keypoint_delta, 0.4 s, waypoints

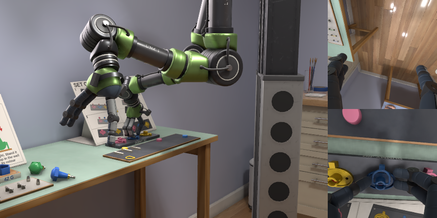R -128 418 1820, 0 100 0, -47 0 -88, 36, tips 0 -27 129, 12 26 131, -12 26 131. L -176 207 970, -33 93 -13, 79 20 -58, 126, tips 0 75 145, 12 -74 147, -12 -74 147. Base. Camera 1264, 0 16 99, 100 0 0

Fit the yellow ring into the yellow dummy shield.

R500479489499500501501500500t500500500i500500500m500501500 L500500500 B500500500
